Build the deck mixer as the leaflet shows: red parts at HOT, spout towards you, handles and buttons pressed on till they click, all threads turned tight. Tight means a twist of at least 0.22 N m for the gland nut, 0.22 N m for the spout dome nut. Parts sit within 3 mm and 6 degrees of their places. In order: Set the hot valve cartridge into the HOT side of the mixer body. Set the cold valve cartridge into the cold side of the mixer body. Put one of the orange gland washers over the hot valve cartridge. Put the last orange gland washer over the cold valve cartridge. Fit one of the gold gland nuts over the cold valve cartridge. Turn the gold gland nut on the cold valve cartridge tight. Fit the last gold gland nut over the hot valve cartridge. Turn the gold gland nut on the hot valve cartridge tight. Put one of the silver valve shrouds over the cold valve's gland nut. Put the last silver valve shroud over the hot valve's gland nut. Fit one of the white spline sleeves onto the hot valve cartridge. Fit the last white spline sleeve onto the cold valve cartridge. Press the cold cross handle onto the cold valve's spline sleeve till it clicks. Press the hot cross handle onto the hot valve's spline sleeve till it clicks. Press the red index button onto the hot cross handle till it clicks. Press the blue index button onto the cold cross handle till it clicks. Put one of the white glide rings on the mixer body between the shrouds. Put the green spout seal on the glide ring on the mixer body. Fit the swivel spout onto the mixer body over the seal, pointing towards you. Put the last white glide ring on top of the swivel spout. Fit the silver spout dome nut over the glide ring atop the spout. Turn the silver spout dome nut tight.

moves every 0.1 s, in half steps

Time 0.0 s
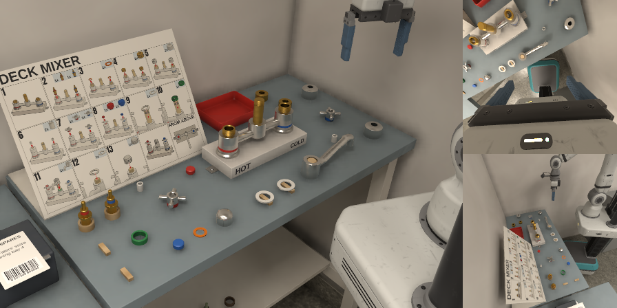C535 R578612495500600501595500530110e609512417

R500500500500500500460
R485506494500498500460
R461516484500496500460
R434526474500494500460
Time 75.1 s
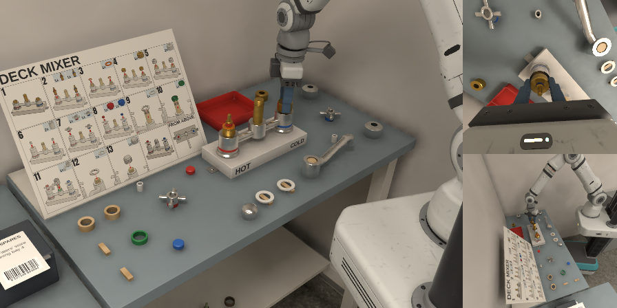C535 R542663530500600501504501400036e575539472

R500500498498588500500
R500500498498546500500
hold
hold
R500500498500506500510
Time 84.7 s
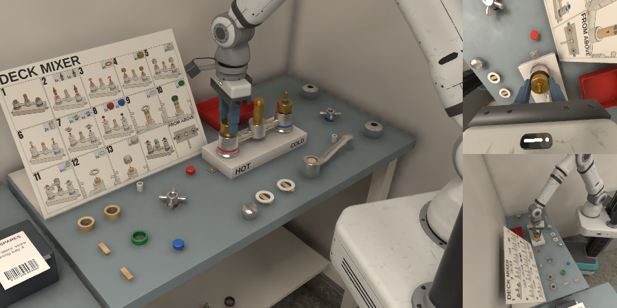C535 R507661501500600500457500590036e559538457

hold
hold
R500504500500544500500
R500504502500590500500
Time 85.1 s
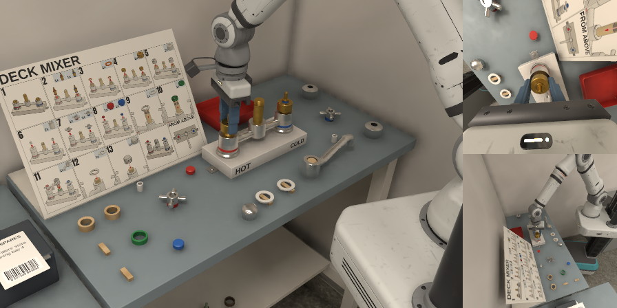C535 R507661501500600500466500594036e558538457

R500504502500612498500
R500504502500614498500
R500504502500614498500
R500504502500616500500
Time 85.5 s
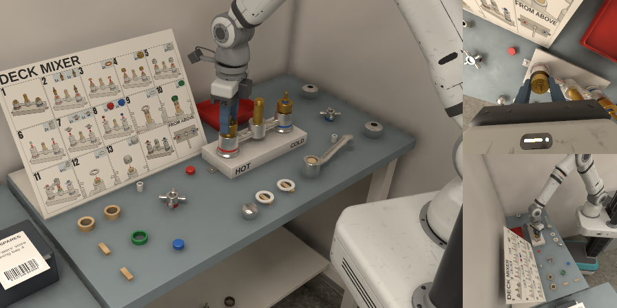C535 R507661501500600500535500594036e558539457

R501504502500616500500
R501504502500614498500
R502504500500614498500
R502504500500614498500
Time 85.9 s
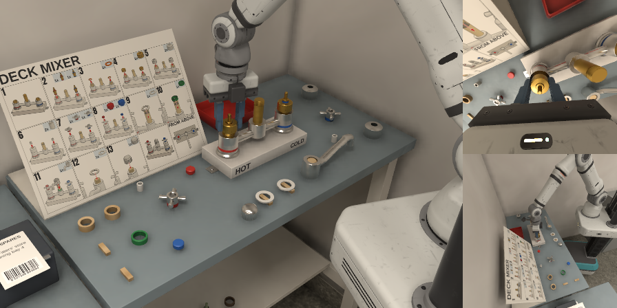C535 R507661501500600500596500528036e559539457

R502504500500616498500
R502504500500616498500
R502504500500614498500
R502504500500614498500
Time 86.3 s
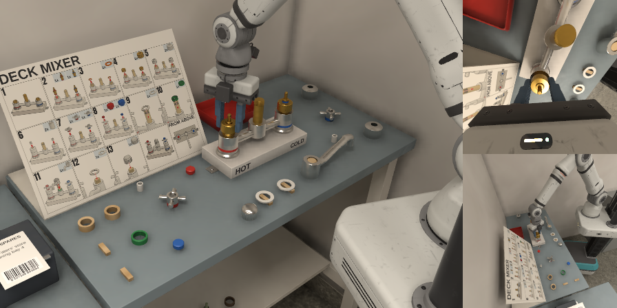C535 R507661501499600500586501449036e559538457

R500504500500614498500
R500504500499616498500
R500504500499616498500
R500504500499614498500
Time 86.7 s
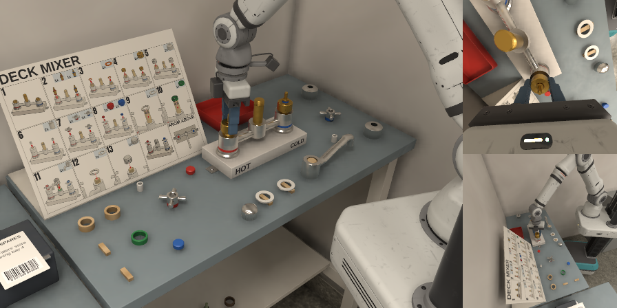C535 R508661501500600500521500402036e559538457

R500504500499614498500
R500504500500608500500
R500504500500570500500
hold
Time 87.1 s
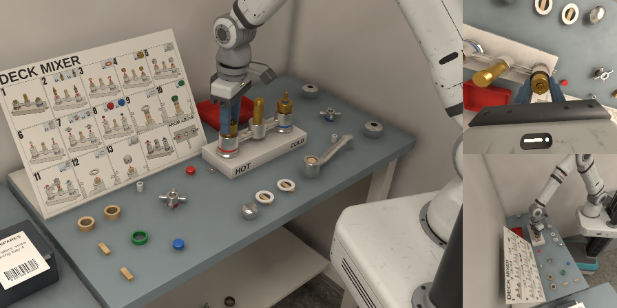C535 R508661501500600500454500411036e559538457

R500504500500506500500
hold
hold
R500504500498500500510
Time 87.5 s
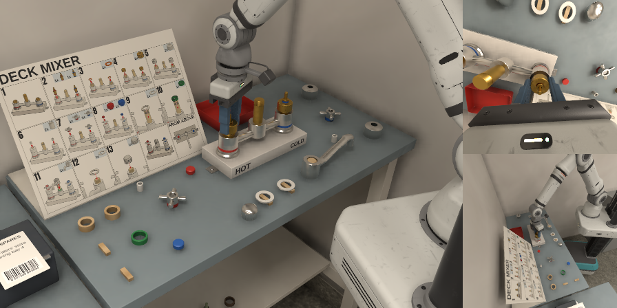C535 R508661501500600500452500412036e559538457

R500504500498500500508
hold
R500504500500500500500
R500500500500494500500
